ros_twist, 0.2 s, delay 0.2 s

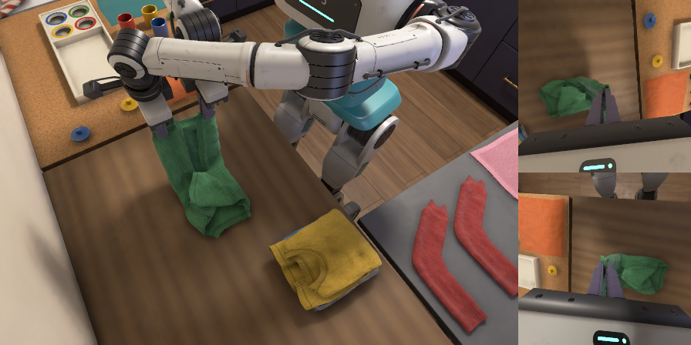R 416 -70 183, -4 -20 -98, 20 96 -21, 7. L 529 -95 184, -4 -20 -98, -20 -96 20, 6. Base. Camera 681 425 808, -34 -39 -86, -75 66 -1

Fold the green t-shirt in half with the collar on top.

right_twist: {linear: {x: 0.020, y: 0.080, z: -0.047}, angular: {x: 0.01, y: -0.06, z: 0.07}}
right_gripper: {position: 0.008}
left_twist: {linear: {x: 0.021, y: 0.090, z: -0.044}, angular: {x: -0.01, y: 0.03, z: 0.04}}
left_gripper: {position: 0.004}
cmd_vel: {linear: {x: 0.000, y: 0.000}, angular: {z: 0.00}}
